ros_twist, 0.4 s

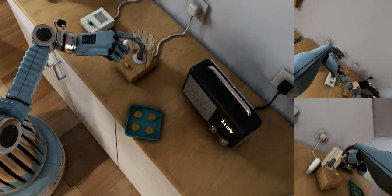R 526 -236 103, 37 -31 -87, 68 -55 49, 0, tips 22 104 114, 24 150 127, 6 62 70, -9 58 63, -21 58 56. L 506 116 351, 10 -98 -17, -92 -16 36, 108, tips 16 -23 126, 25 -155 127, 7 -155 127, -11 -156 122, -28 -156 103. Camera 182 -656 868, 34 29 -89, 75 -65 7

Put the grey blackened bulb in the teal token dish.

right_twist: {linear: {x: 0.069, y: 0.002, z: -0.053}, angular: {x: 0.12, y: 0.12, z: 0.00}}
right_gripper: {position: 0.000}
right_thumb: {thumb_x: 0.000, thumb_y: 0.000, thumb_z: 0.000}
right_index: {index_x: 0.000, index_y: 0.000, index_z: 0.000}
right_middle: {middle_x: 0.000, middle_y: 0.000, middle_z: 0.000}
right_ring: {ring_x: 0.000, ring_y: 0.000, ring_z: 0.000}
right_little: {little_x: 0.000, little_y: 0.000, little_z: 0.000}
left_twist: {linear: {x: 0.000, y: 0.000, z: 0.000}, angular: {x: 0.00, y: 0.00, z: 0.00}}
left_gripper: {position: 0.108}
left_thumb: {thumb_x: 0.000, thumb_y: 0.000, thumb_z: 0.000}
left_index: {index_x: 0.000, index_y: 0.000, index_z: 0.000}
left_middle: {middle_x: 0.000, middle_y: 0.000, middle_z: 0.000}
left_ring: {ring_x: 0.000, ring_y: 0.000, ring_z: 0.000}
left_little: {little_x: 0.000, little_y: 0.000, little_z: 0.000}
